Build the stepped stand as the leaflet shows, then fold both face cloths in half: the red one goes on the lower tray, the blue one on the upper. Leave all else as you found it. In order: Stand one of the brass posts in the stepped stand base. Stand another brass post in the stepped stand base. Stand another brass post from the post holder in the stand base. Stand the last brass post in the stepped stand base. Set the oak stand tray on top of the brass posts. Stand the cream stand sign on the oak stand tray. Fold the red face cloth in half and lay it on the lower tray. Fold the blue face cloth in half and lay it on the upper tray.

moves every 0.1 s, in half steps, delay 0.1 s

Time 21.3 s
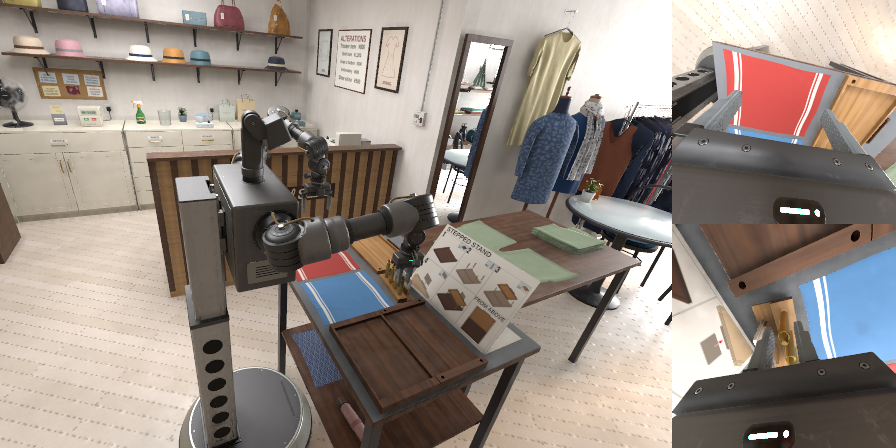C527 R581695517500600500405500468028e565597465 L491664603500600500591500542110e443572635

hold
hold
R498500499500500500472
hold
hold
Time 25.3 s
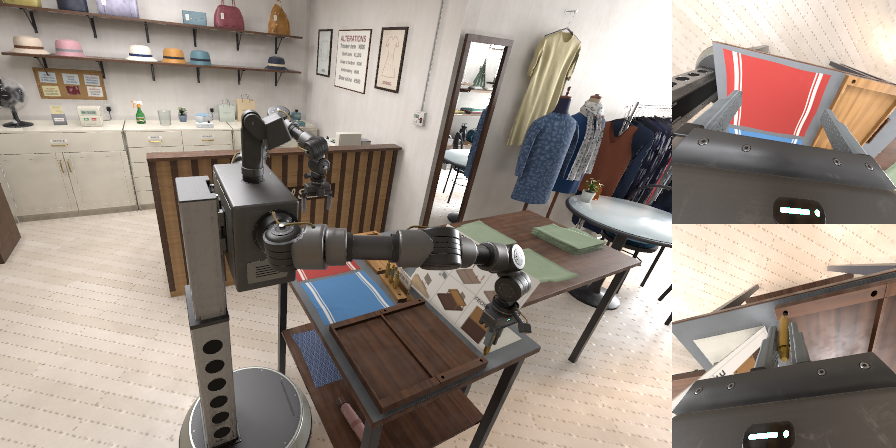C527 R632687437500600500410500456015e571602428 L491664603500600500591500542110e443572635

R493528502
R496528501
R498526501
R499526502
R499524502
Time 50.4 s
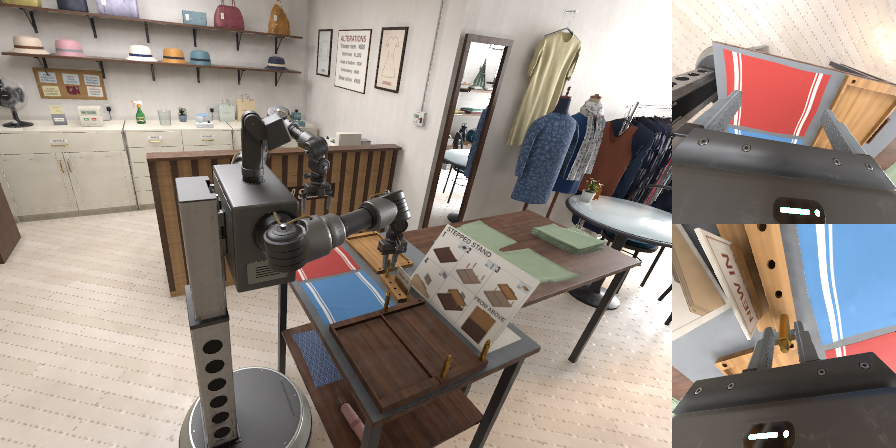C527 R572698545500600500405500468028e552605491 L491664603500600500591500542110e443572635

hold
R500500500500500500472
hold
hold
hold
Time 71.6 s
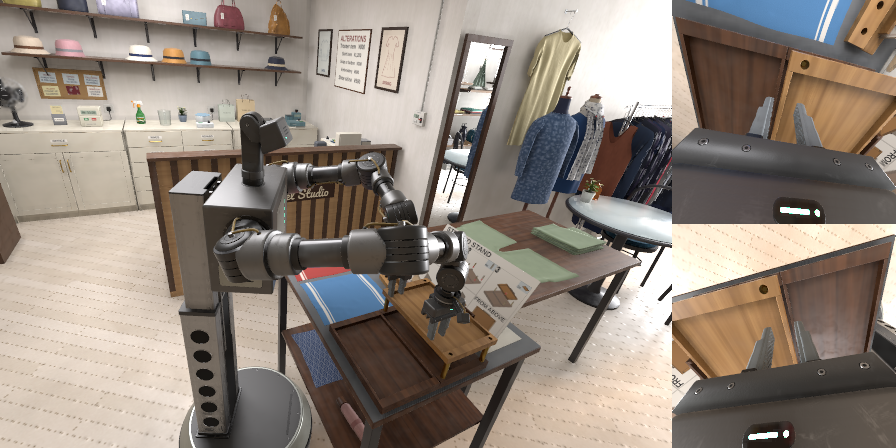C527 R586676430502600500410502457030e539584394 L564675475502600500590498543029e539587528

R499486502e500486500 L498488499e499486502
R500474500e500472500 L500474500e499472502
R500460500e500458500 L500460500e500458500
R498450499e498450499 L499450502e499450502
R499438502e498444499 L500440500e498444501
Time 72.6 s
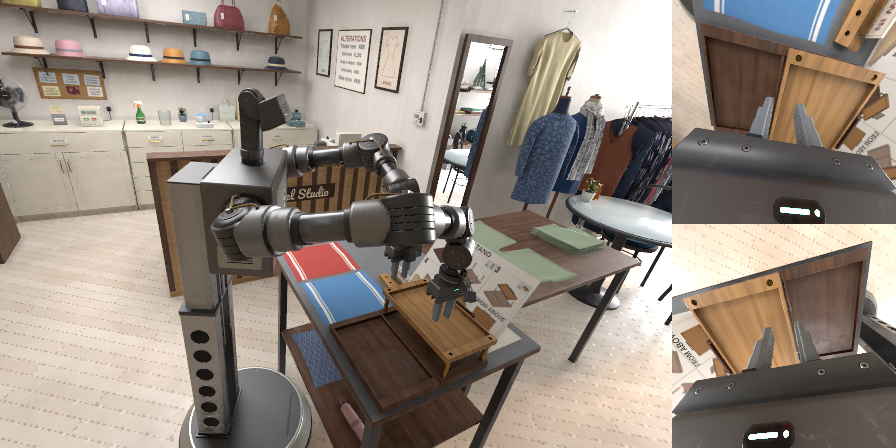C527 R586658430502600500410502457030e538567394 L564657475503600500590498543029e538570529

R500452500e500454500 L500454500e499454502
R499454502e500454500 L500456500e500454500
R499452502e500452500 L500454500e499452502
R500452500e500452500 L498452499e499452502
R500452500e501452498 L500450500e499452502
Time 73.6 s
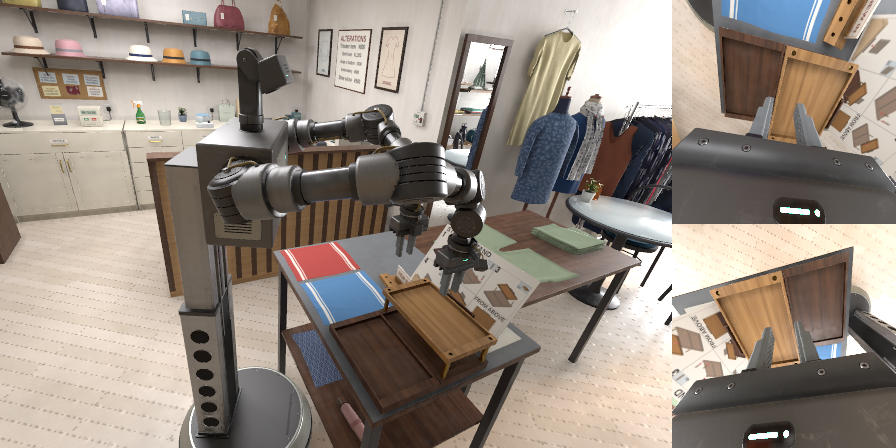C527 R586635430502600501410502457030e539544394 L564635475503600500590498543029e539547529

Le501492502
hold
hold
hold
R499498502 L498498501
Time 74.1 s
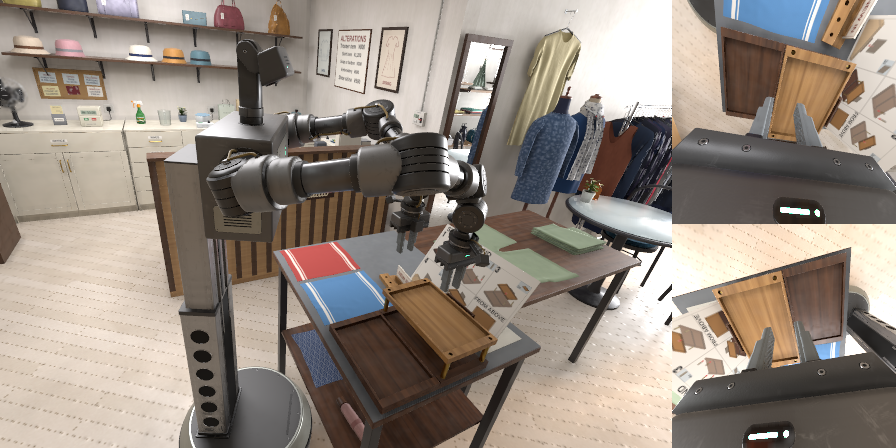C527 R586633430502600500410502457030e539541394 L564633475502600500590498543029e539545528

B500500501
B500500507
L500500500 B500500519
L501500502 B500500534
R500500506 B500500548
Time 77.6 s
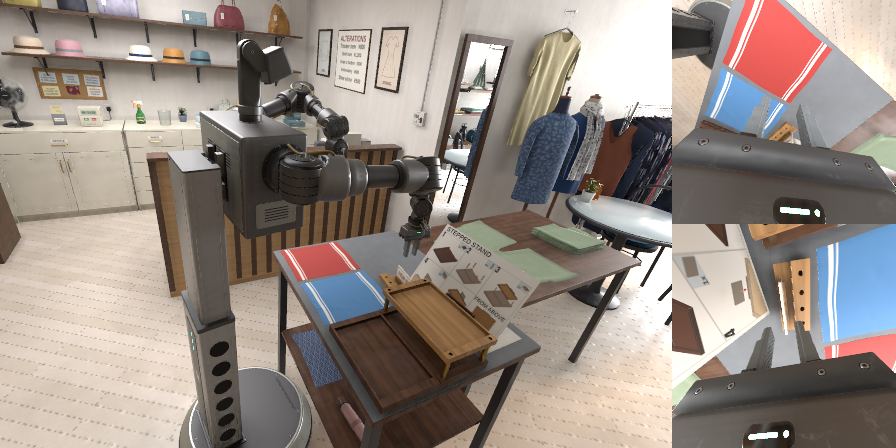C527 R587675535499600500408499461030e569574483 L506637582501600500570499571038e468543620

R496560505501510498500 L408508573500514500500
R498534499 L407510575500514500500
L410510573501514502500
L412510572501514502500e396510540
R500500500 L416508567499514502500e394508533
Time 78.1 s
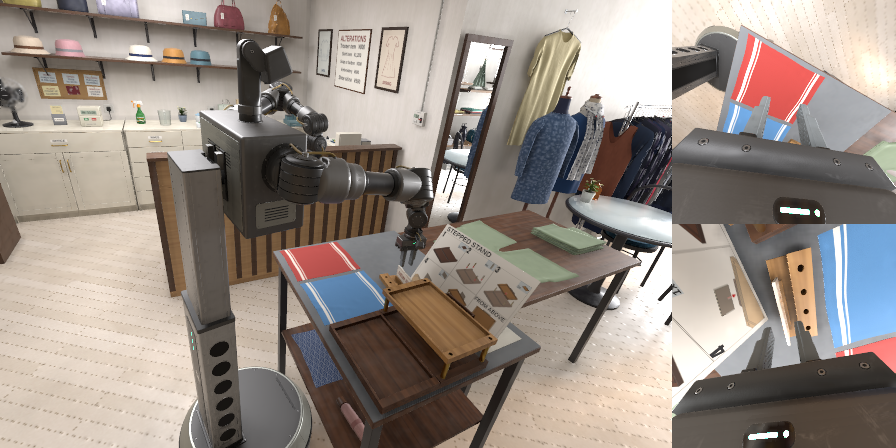C527 R586685536499600500406499467030e566584487 L484640600501600500578500562038e444546635

L432506555500512500500
L451504540500508500500
L473504521
hold
L500500500
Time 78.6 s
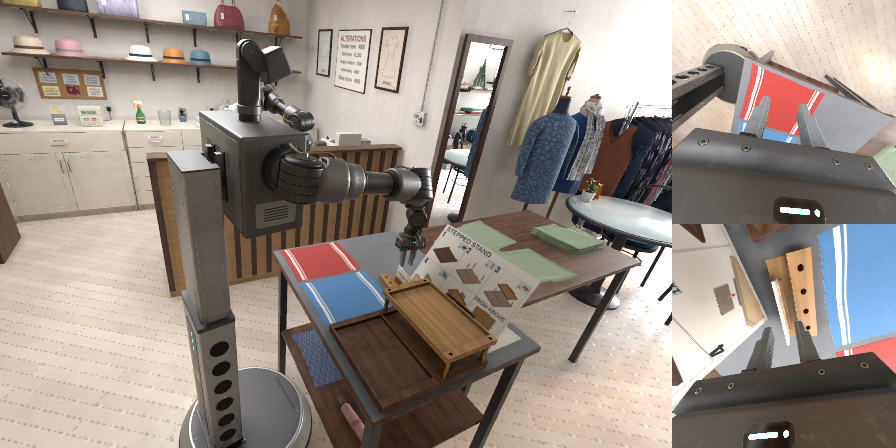C527 R586685536500600500406500467030e566584487 L471641610501600500582500557038e424548640

hold
hold
hold
hold
R500498500
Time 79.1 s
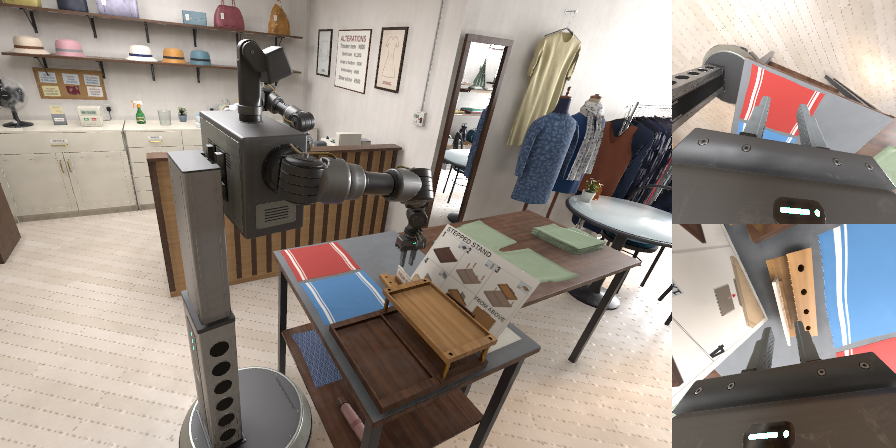C527 R586685536499600500406500467030e566584487 L471641610500600500582500557038e424548640

hold
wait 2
R498514499
R498532499500500500495
R498554499
R500562500500500500493
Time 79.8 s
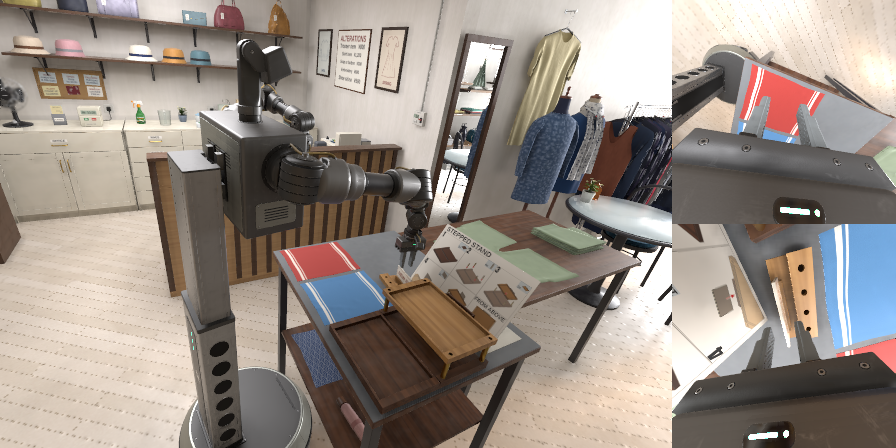C527 R586688536499600500406500467029e565586488 L471641610500600500582500557038e424548640

R498560499
R498550499
R500528500
R500512500
hold
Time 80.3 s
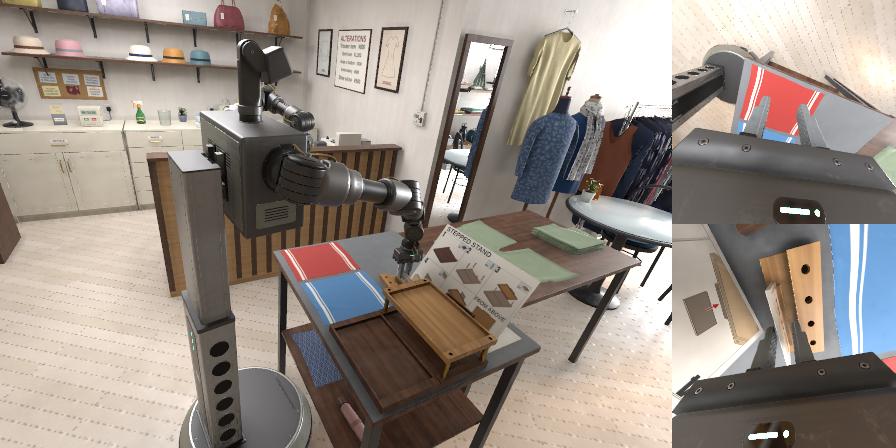C527 R586700536499600500406499467022e560596491 L471641610500600500582500557038e424548640

R499500498500500500478
hold
R500500500
hold
hold
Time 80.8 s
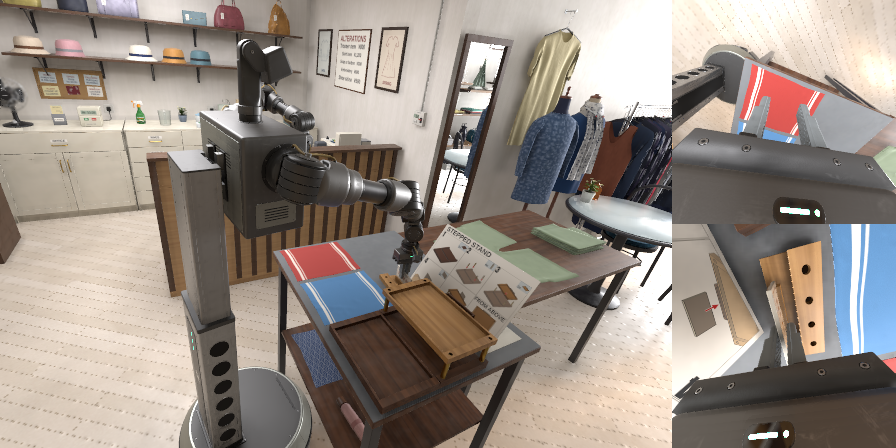C527 R586700536499600500406500467005e560596491 L471641610500600500582500557038e424548640

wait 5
R501502498
hold
hold
R501480498
R501454498
R502420501e533432479
R502398501e534416477
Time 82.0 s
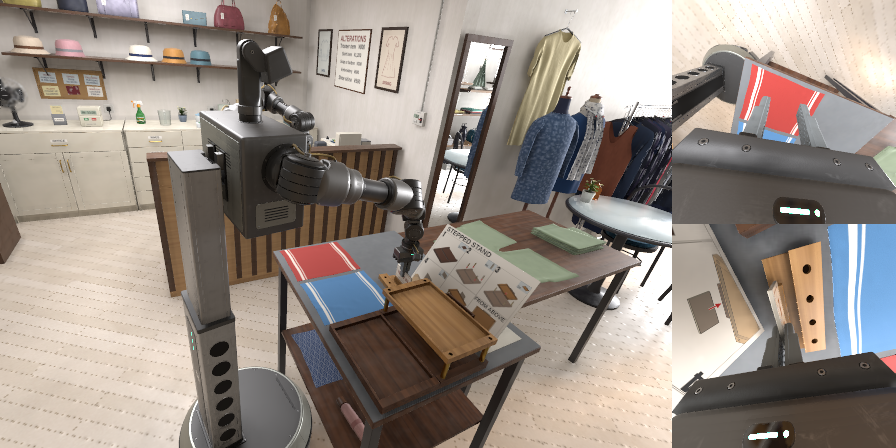C527 R586697535500600500406500467004e562593490 L471641610500600500582500557038e424548640

R500384500
R502382494
R513392477
R527410452499498502500
R542444423499496502500
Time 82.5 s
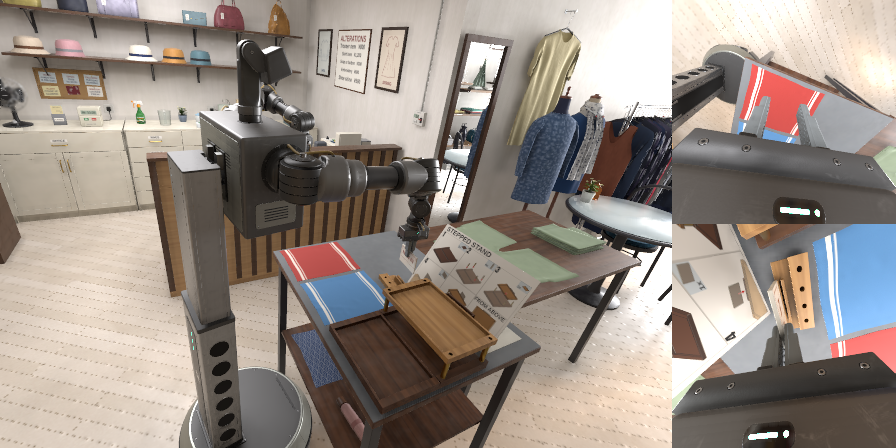C527 R587671534500600500406500467004e569573482 L471641610500600500582500557038e424548640

R552476403499494502500e533468418
R556496394500494500500
R559500392500494500500
R557502392500494500500
R556502394500492500500
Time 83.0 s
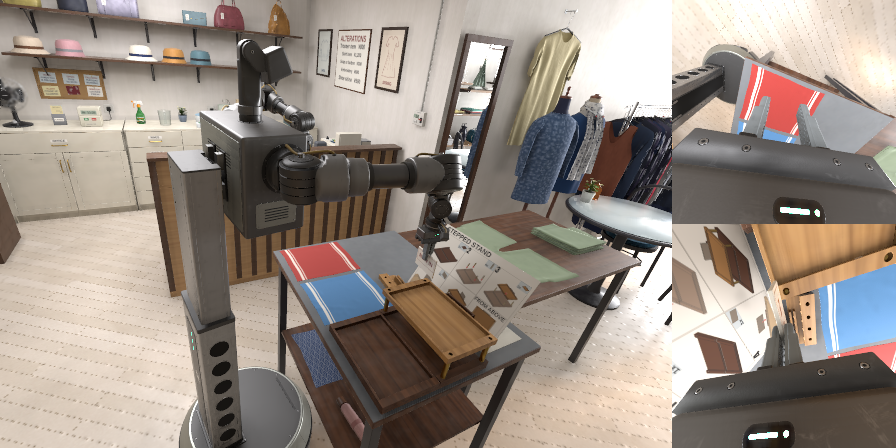C527 R599664513499600500407499463004e576566463 L471641610500600500582500557038e424548640

R556500394
R556500394500494500500
R556500396500494500500
R552500403500494500500
R543500419499494498500
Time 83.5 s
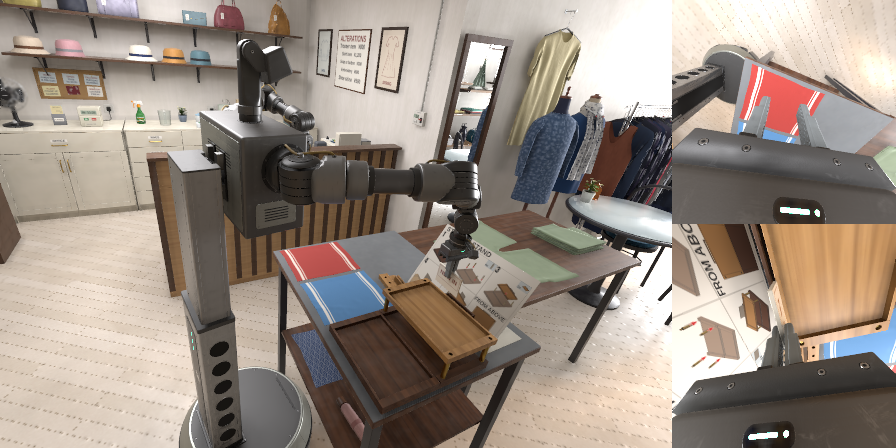C527 R613664488499600501409499458004e579566445 L471641610500600500582500557038e424548640

R530500440
R515500469
hold
hold
hold
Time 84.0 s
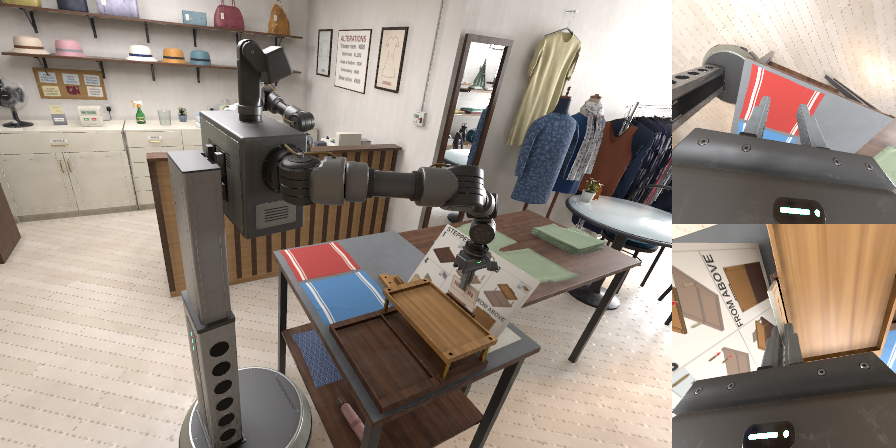C527 R619665475500600500410500456004e579566438 L471641610500600500582500557038e424548640

R500500500
hold
R501508496
R501518496501502502500
R501530496
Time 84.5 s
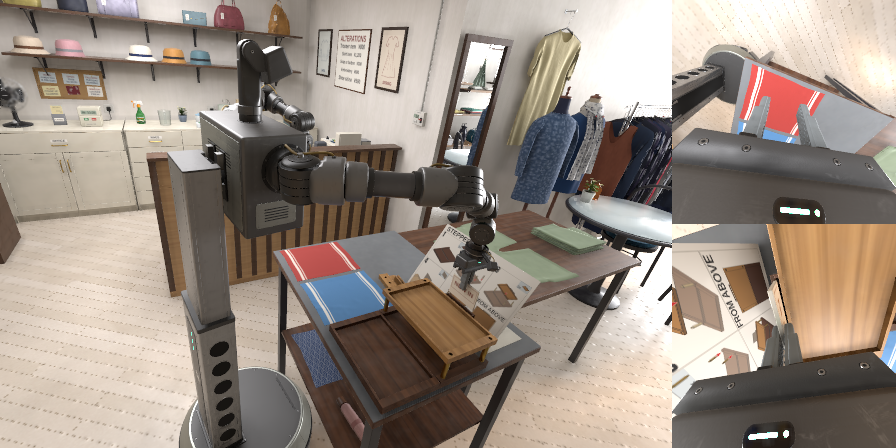C527 R620665475500600500410500456004e579566438 L471641610500600500582500557038e424548640

R501534498
R498538499
R500534500501500498500
R500524500
hold
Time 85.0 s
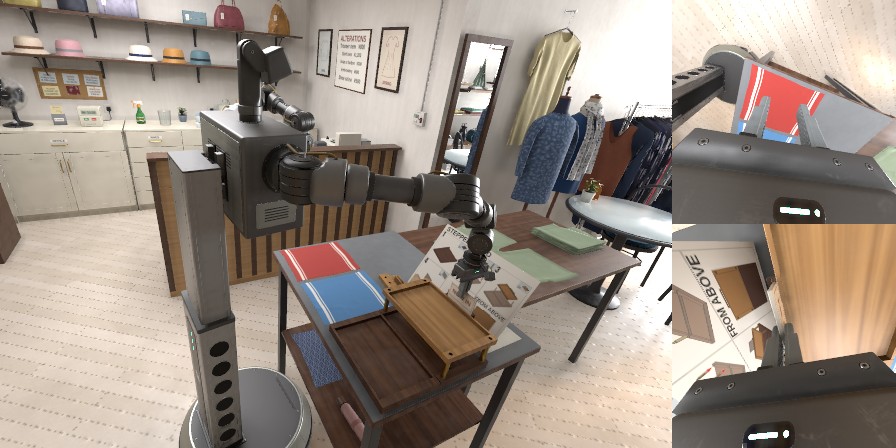C527 R620673475499600501410499456004e579572440 L471641610500600500582500557038e424548640

hold
L502500501
hold
R502502501
hold
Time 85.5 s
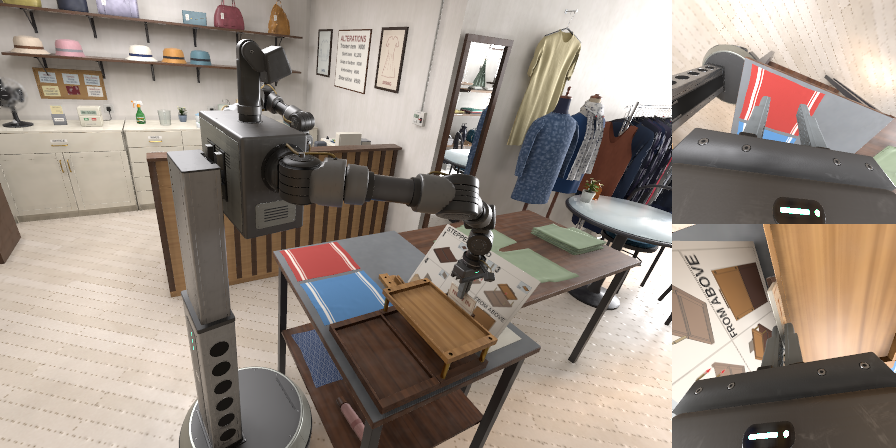C527 R620673475499600501410499456004e579572440 L471641610500600500582500557038e424548640

hold
hold
R500500500
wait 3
R500500500500500500526 L506520495500502500500
R500498500 L513542491500504500500
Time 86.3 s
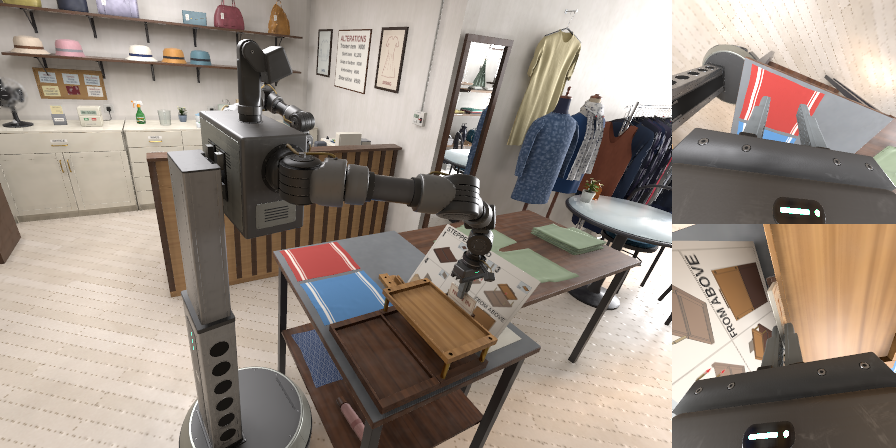C527 R620673475499600501410499456004e579572440 L471641610500600500582500557038e424548640

R500482500 L523572486500508500500
R496464505 L532590482500508500500
R473452521 L535604479500510500500
R444458540500500500527 L536608477500510500500e569570487
R423480556 L536608477500510500500e568570482
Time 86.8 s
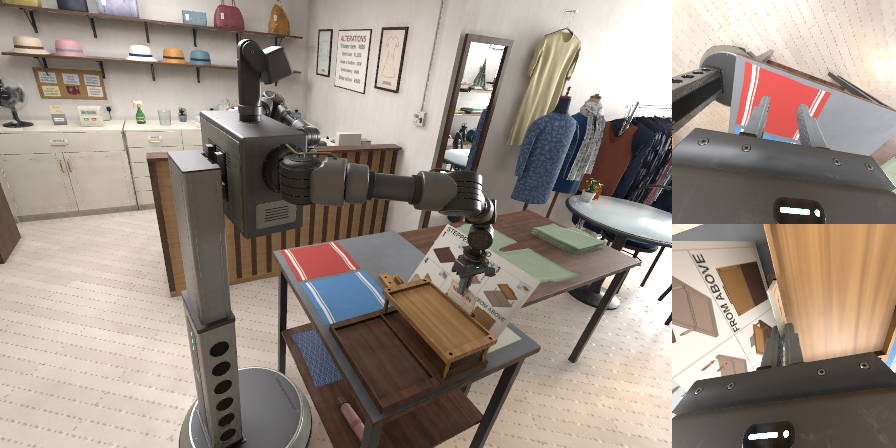C527 R618668476499600501410500456012e579568438 L477658607500600500585500552038e435560640

R410504565500500500506 L536610477501510498500e560574480
R407520568 L537608480501510498500e555576477
R406526570499500502500 L535608481501510498500
R407526568 L528602483500508500500
R407524568e498518549 L518594489
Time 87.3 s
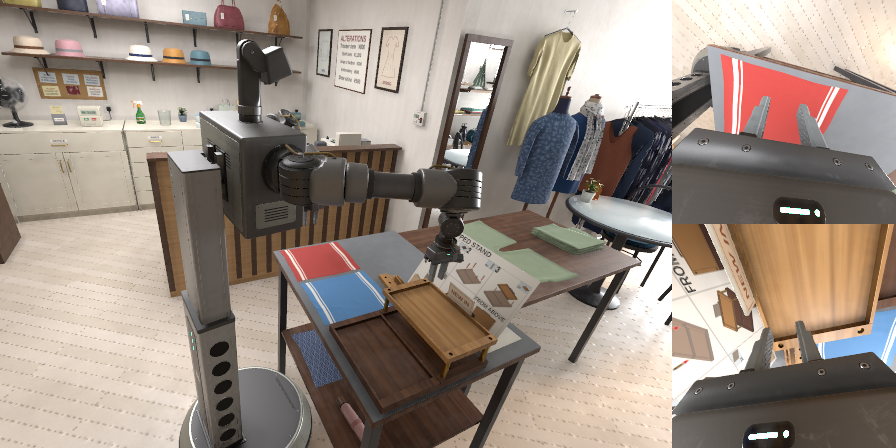C527 R598668491500600501410500456033e579568441 L486684602500600500590500545038e450577635

R405522568e498514558 L511576493501502498500
R404522570500500500503 L503558497
R405524568 L500532500
R406524570 L499514502
R407524568
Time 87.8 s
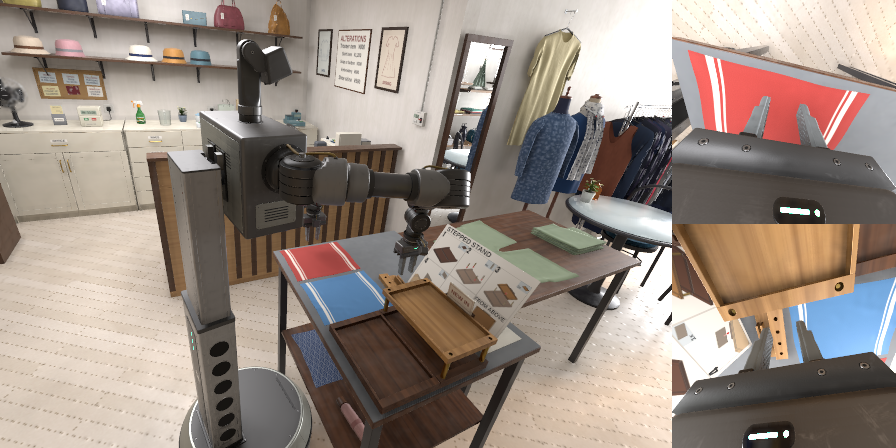C527 R575674507499600500410500457036e578573455 L488701600500600500591500543038e454590631

R407522568
R407522568e474528582
R405524568e468528588
R406524570e463526589
R405526568500502500503e457532589
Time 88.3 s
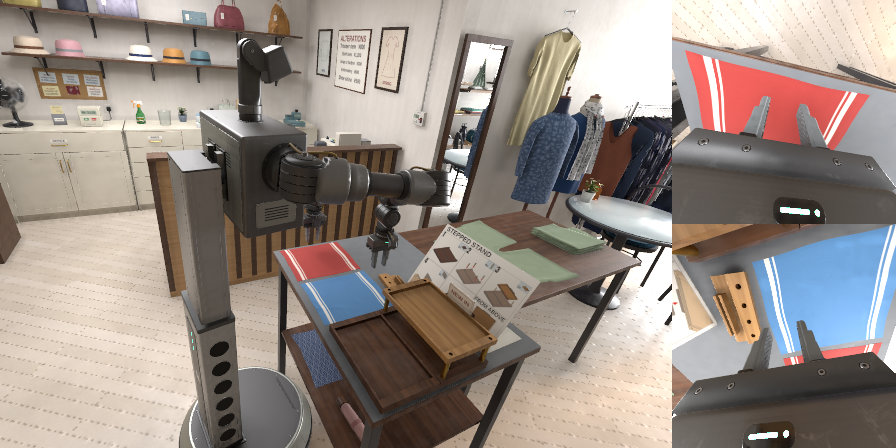C527 R553680523499600500410499456036e572580474 L488701600500600500590500543038e454590631

R406522570e451530588
R407522568e446530584
R407522568e440530582
R407524568e434530581
R407524568e429528579
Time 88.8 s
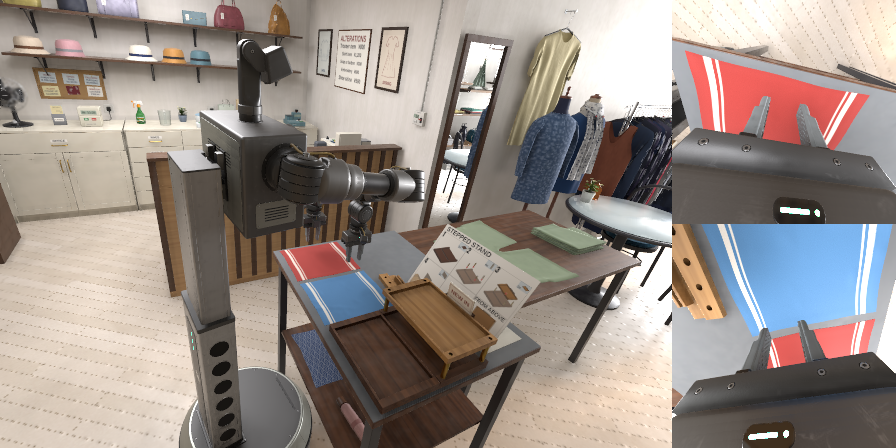C527 R531685539499600500410499457039e560587495 L488701600500600500590500543038e454590631

R410526565
R423538556
R439552543
R463560527
R482554511
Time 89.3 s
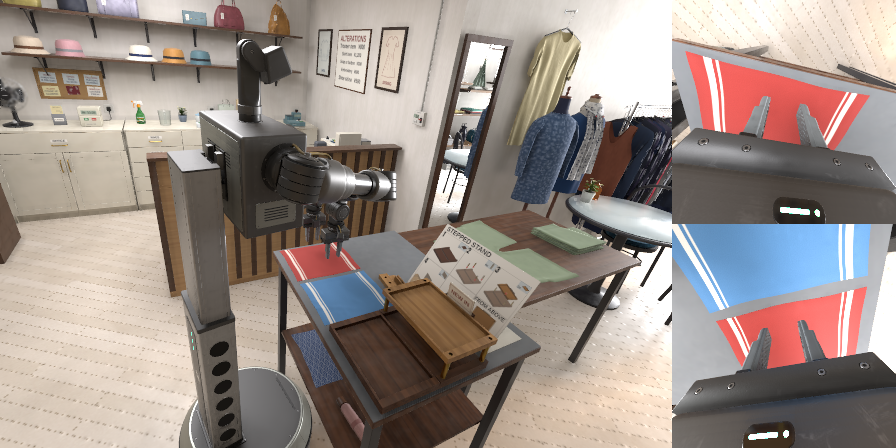C527 R511694553499600500410499457039e543595510 L488701600500600500590500543038e454590631

R498534501
hold
hold
R500498500
hold
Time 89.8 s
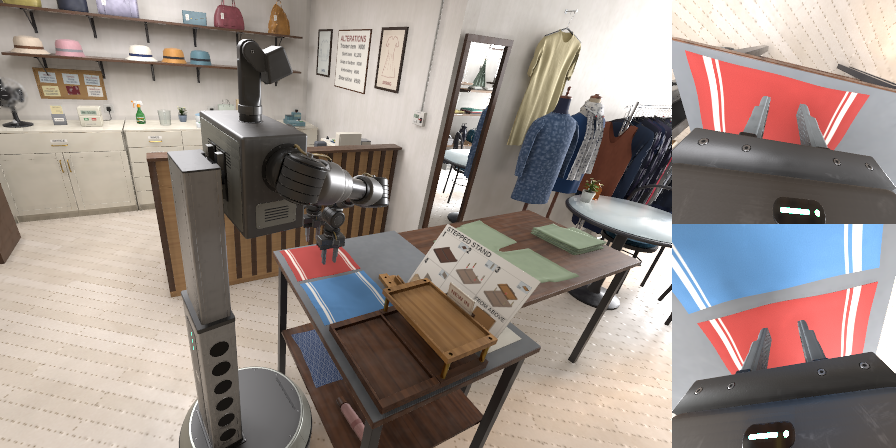C527 R509701555499600500410499457039e539601512 L488701600500600500590500543038e454590631

hold
R502516501 L501516498
R504534501 L502534499
R504550501 L502548501
R502550501 L504550501
R502544499 L502546501
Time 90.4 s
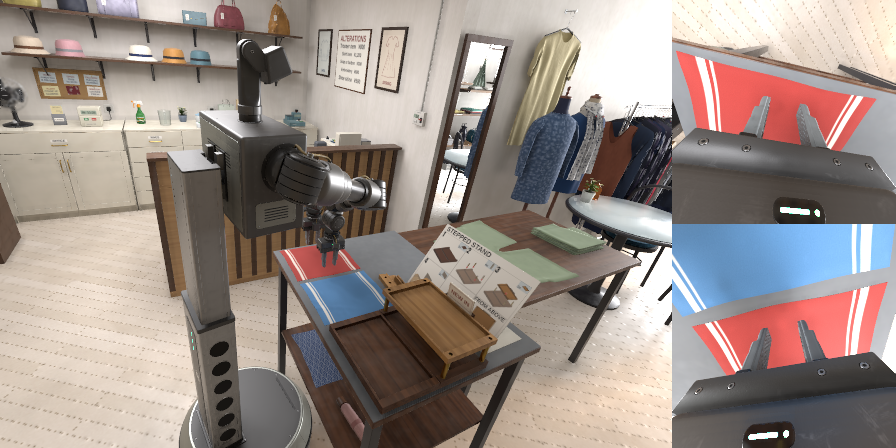C527 R509706555499600500410499457039e537604511 L489706600500600500590500543038e454594629

R500536500e486534492 L502536501
R501522498 L500520500
hold
hold
hold
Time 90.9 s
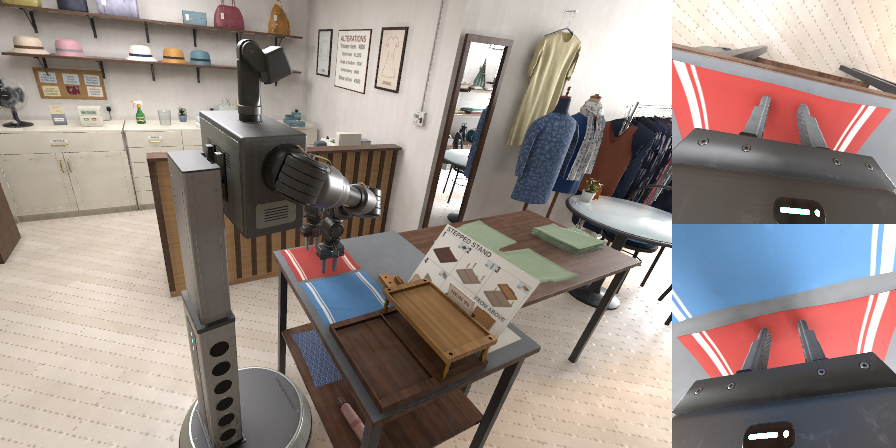C527 R509713555499600500410500457039e534610510 L489713600500600500590500543038e455599627

hold
L500502500
R500504500500500500493 L500504500500500500493
hold
R499504502500500500490 L499504502500500500490
R499504502499500502490 L499504504500500500490
R499504504499500502490 L499504504500500500490
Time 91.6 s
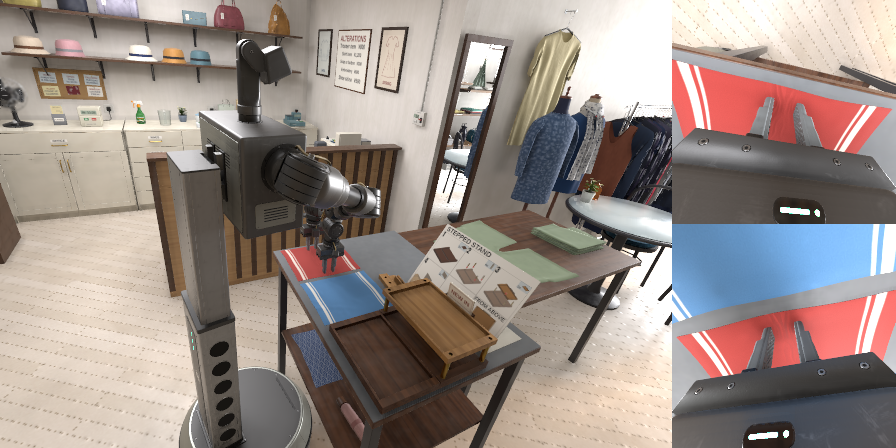C527 R509713555500600500410500457024e534610510 L489713600500600500591500542025e455599627

R499504504500500500493 L499504504500500500490
R497504503500500500490 L498504506500500500490
R497504503 L498504506
R497504503499500502495 L498504506500500500495
R496504505500500500495 L498504508500500500495
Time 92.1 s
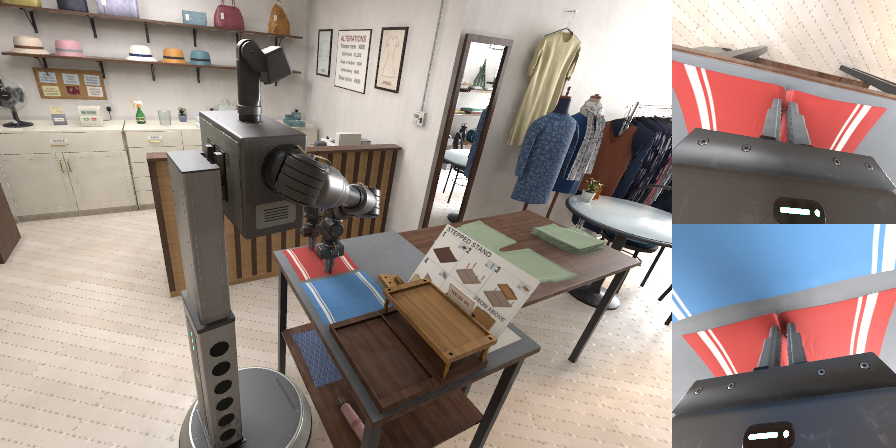C527 R509713556500600500410500457004e533610511 L489713601500600500591500542004e455599627

R496504505
L498504508
R496504507 L496506507
R496504507501500502500
hold
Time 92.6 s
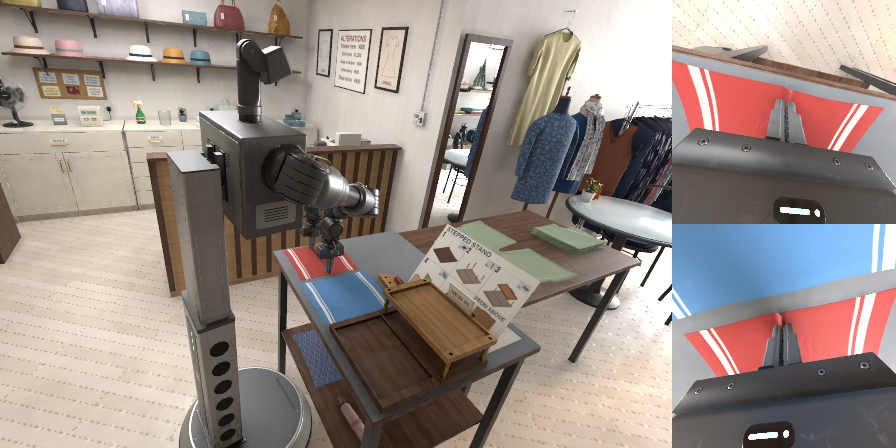C527 R509713556500600500410500457003e532610511 L488713601500600500591500542002e454599628

hold
R496486505 L498488508
R496466505 L498466508
R499438504 L499438504
R500418500 L498418499
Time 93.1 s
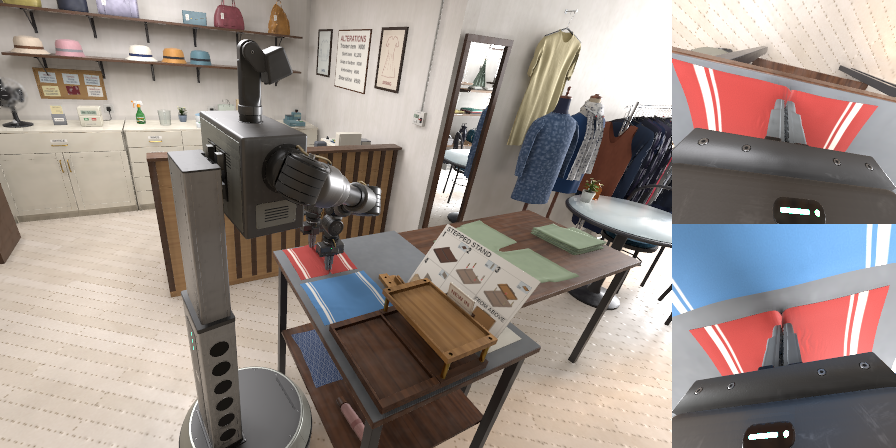C527 R509710557499600500410499457003e534609511 L488710602500600500591500543002e453597629

R501404496 L501404498
R501402496e532436503 L501400498e494428519
R500402500 L500402500e495424517
R502404501e522424509 L499404502
R502406501e517418511 L499406502
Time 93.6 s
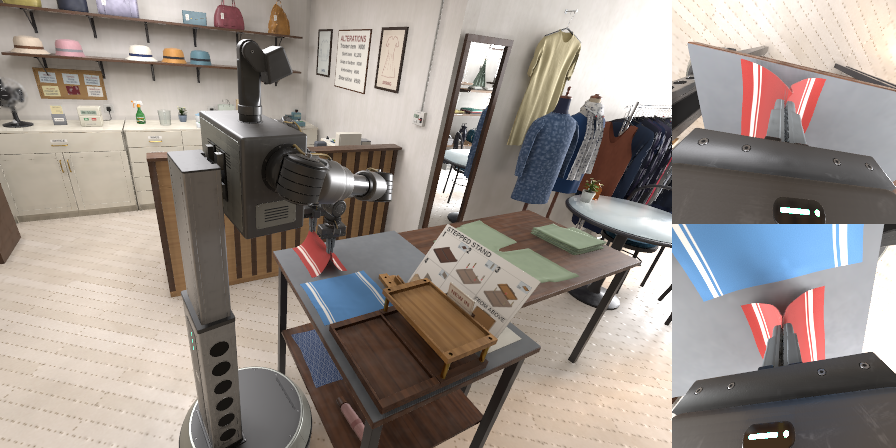C527 R509687557499600501410500457003e542595512 L488687602501600500591499543002e451582634

R501410498e513410512 L500412500
R499426498e507420511 L499426498
R501446498e505442506 L501444498
R501472498 L500470500
R502488501
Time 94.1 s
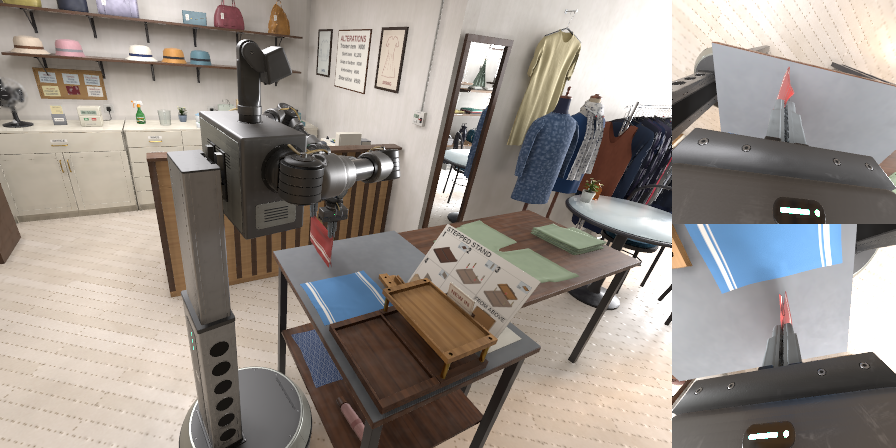C527 R509669556499600501410500457003e545577514 L488669602500600500591500542002e449569636

hold
hold
hold
hold
B500500495
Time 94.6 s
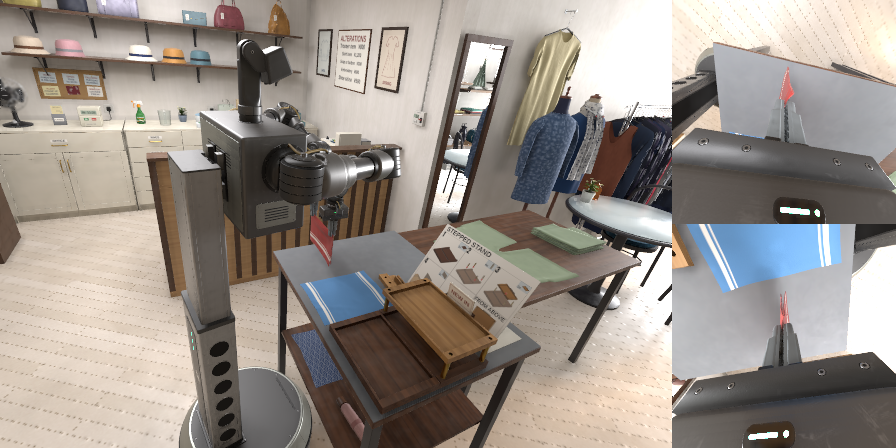C527 R509669557499600500410499457003e545576513 L488669602500600500591500542002e449568636

B500500483
B500500468
R503500497 L503500497 B500500454
B500500443
R504500495 L504498495 B500500434
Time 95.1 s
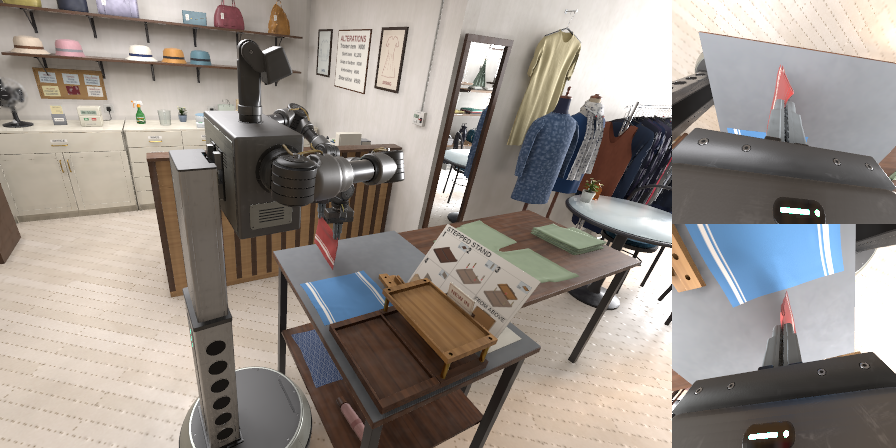C527 R516669549499600500406499466003e547576505 L499669596500600500594500533002e461568634

B500500428
B500500424
L500500500 B500500422
B500500424
B500500430
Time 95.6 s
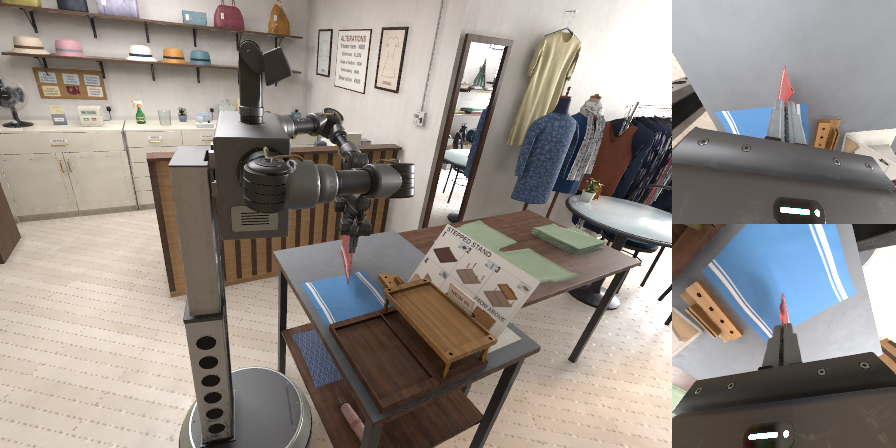C527 R530669524499600501400499493003e548576474 L527669574500600500600500507002e499568621

B500500437
B500500447
B500500458
L497500503 B500500472
B500500487
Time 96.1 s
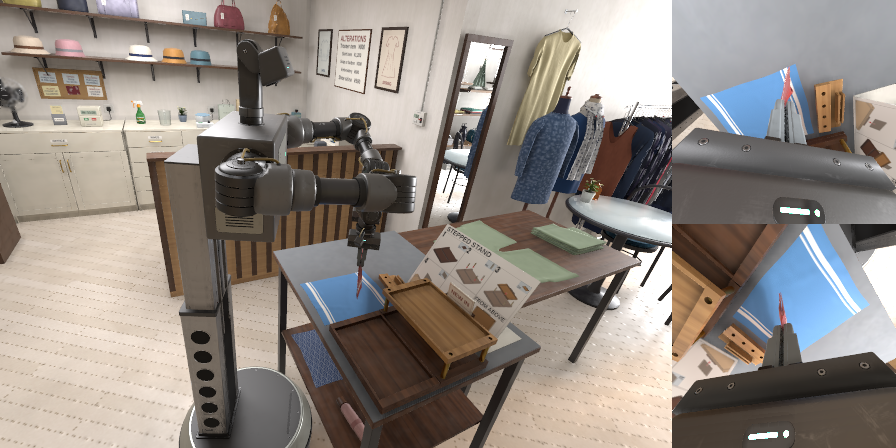C527 R536669504499600501401499512003e543576450 L543669553500600500599500487002e526568604

R499500504 L498500506
hold
hold
hold
hold
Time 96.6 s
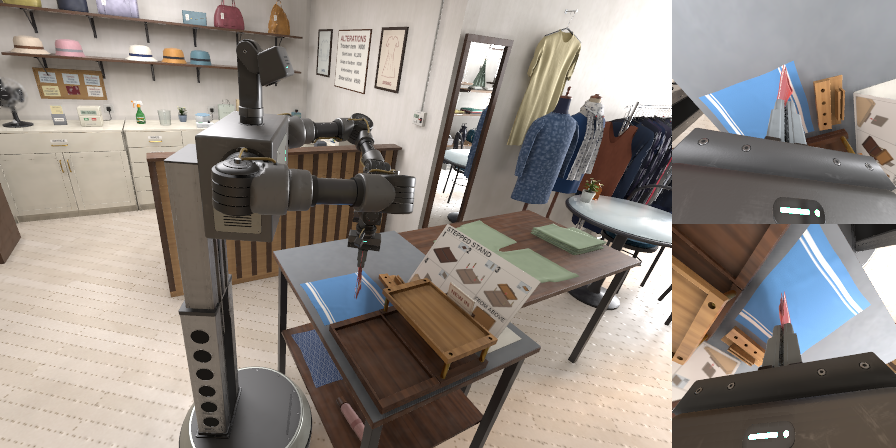C527 R536669504499600501401499514003e542576448 L543669553500600500599500486002e529568603

hold
R500478500 L500478500
R500452500e502452499 L499452502
R500420500e503420497 L499420502
R499400498e499398496 L498400499
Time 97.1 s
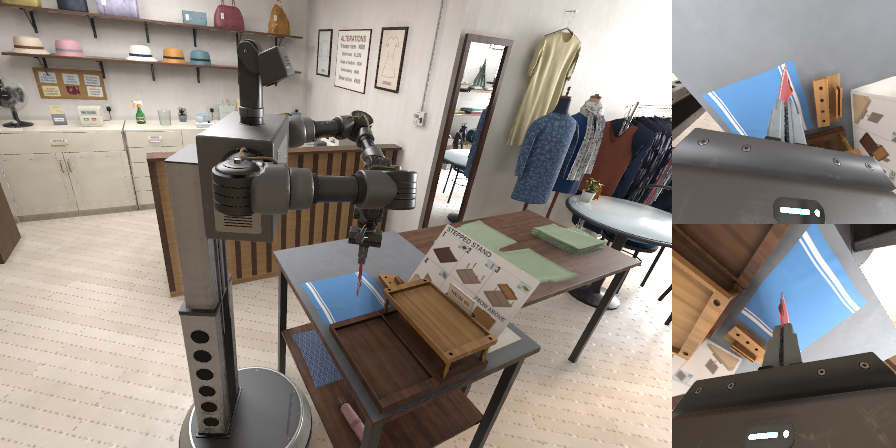C527 R536663504499600501401499514003e543573447 L543664553500600500599500486002e528565603

R499390496e494390492 L499390498
R503390488500498500500e489394486 L501390490500498500500
R516408467499492498500 L503406470496494499500
R530428440499488496500 L508428444493488496500
R544460415498484493500 L512460418492484493500
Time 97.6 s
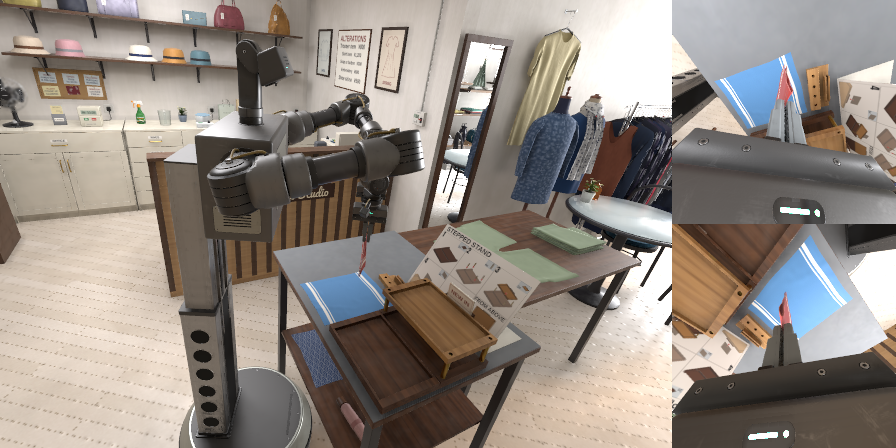C527 R538640500501600501401501511003e541549444 L543639550501600498599498489002e525549604

R550484400500480492500 L516484405490480493500
R554500393498478491500 L516498396490478493500e538498436
R554502395500478492500 L516500396488478490500e537500432
R551502398499478489500 L513500398488480490500e535500423
R550500400499478489500 L511500399488480490500
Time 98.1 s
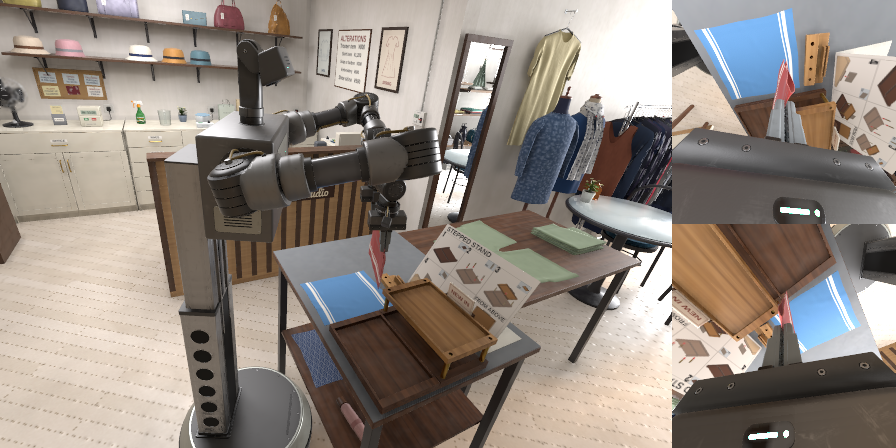C527 R550636477507600502400507494003e543543422 L547636527509599491599491505002e532545591

R552500401499478489500 L512500395489480488500
R555500397501478490500 L515500392489478488500
R553502397503480490500 L518502391491478487500
R553502397503480490500 L516500390491480487500
R553502399501478490500 L514500389491480487500e517502394
